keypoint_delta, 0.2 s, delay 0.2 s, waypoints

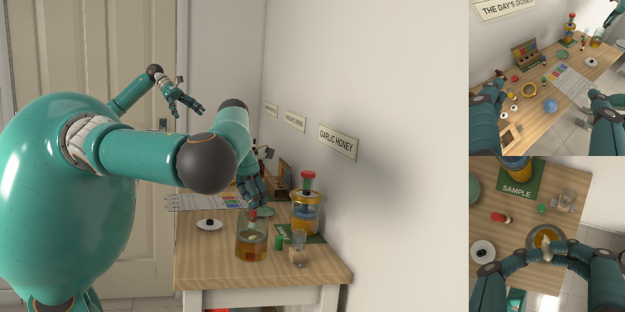R 61 325 846, 25 96 8, 42 -4 -91, 8, tips 0 -13 129, 12 11 130, -12 13 131. L -173 175 1439, 66 63 -41, -56 5 -83, 126, tips 0 75 145, 12 -74 147, -12 -74 147. Base. Camera 466, 1 23 97, 100 -4 0

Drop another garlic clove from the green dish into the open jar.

R501508500504500491496501506t500504498i500498499m500495498 L501501501500500500499499500 B499500500
